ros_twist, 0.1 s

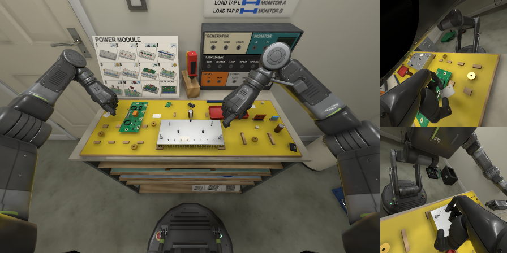R 434 -158 124, 0 1 -100, -60 80 1, 29, tips 16 16 107, 16 77 107, 6 43 74, -10 39 65, -21 39 59. L 540 362 63, 0 0 -100, 57 82 0, 12, tips 17 -28 107, 18 -64 108, 6 -45 62, -10 -43 56, -22 -41 51. Base. Head 0 45. Camera 138 1 486, 61 0 -79, 0 -100 0

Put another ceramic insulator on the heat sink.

right_twist: {linear: {x: 0.020, y: -0.214, z: 0.060}, angular: {x: 0.00, y: -0.02, z: 0.77}}
right_gripper: {position: 0.029}
right_thumb: {thumb_x: 0.000, thumb_y: 0.000, thumb_z: 0.000}
right_index: {index_x: 0.000, index_y: 0.000, index_z: 0.000}
right_middle: {middle_x: 0.000, middle_y: 0.000, middle_z: 0.000}
right_ring: {ring_x: 0.000, ring_y: 0.000, ring_z: 0.000}
right_little: {little_x: 0.000, little_y: 0.000, little_z: 0.000}
left_twist: {linear: {x: -0.076, y: -0.173, z: 0.124}, angular: {x: 0.00, y: 0.02, z: -0.50}}
left_gripper: {position: 0.000}
left_thumb: {thumb_x: 0.000, thumb_y: 0.000, thumb_z: 0.000}
left_index: {index_x: 0.000, index_y: 0.000, index_z: 0.000}
left_middle: {middle_x: 0.000, middle_y: 0.000, middle_z: 0.000}
left_ring: {ring_x: 0.000, ring_y: 0.000, ring_z: 0.000}
left_little: {little_x: 0.000, little_y: 0.000, little_z: 0.000}
cmd_vel: {linear: {x: 0.000, y: 0.000}, angular: {z: 0.00}}
head: {pan: 0.00, tilt: 0.00}
